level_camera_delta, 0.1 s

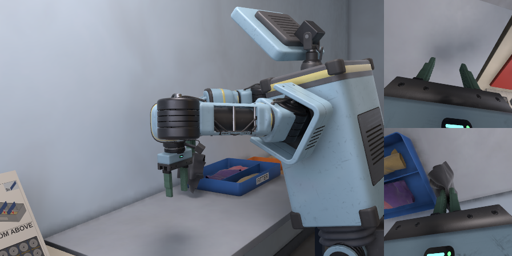R -19 349 1684, 0 100 0, -64 0 -77, 9. L -63 360 1219, 0 100 0, -61 0 -79, 60. Base. Camera 534, -1 14 99, 100 5 0

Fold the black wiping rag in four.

R500500500500500500496 B500500500
